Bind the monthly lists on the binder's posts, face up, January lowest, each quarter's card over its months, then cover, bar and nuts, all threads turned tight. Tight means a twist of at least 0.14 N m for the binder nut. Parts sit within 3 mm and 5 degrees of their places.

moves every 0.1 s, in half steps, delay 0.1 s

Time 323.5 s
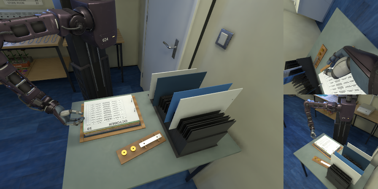C544 R438625338598499520514577437013t513527604i517552605m503552606r490553602l477554592e379544351

R586472422473486482500
R586472422473486482500
R588472423471486481500
R588470427471486481500
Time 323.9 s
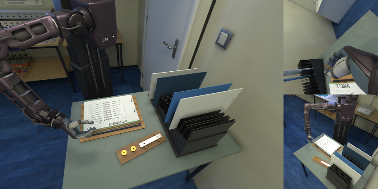C544 R455619322594491532531560426013t513527604i517552605m503552606r490553602l477554592e379553350

R591468446471490481500
R594462469471494481500
R598456501471500481500
R599450523471504481500
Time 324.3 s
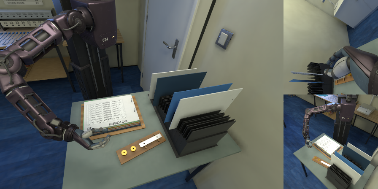C544 R474612312590486541543539419013t513527604i517552605m503552606r490553602l477554592e385568349

R602448536472504479500
R601448538472506479500e539550501
R601450539472506479500e546558505
R601454539471506481500
